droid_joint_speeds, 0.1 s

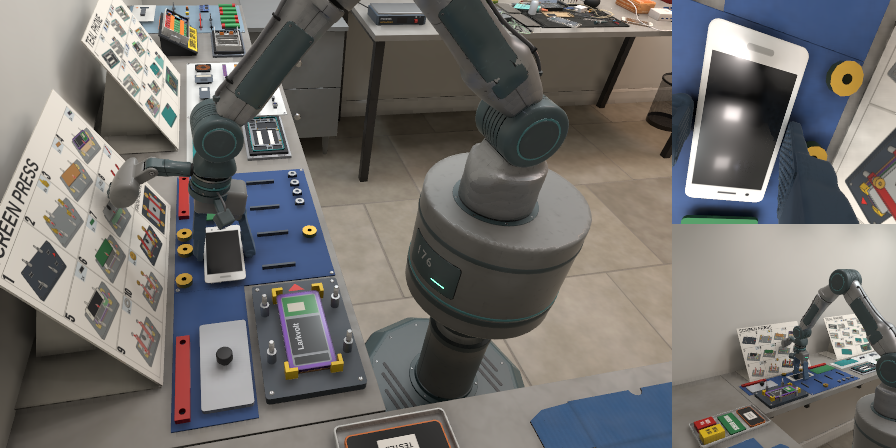R joints 14 37 104 -2 29 94, 599 -143 18, 17 -5 -98, 94 -29 18, 73. Torso joints 106. Base. Camera 754 540 657, -41 -65 -64, -87 49 6

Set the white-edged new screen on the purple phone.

[0.00, 0.00, 0.00, 0.01, 0.01, -0.01, 0.27, 0.000, 0.000, 0.000, 0.00]
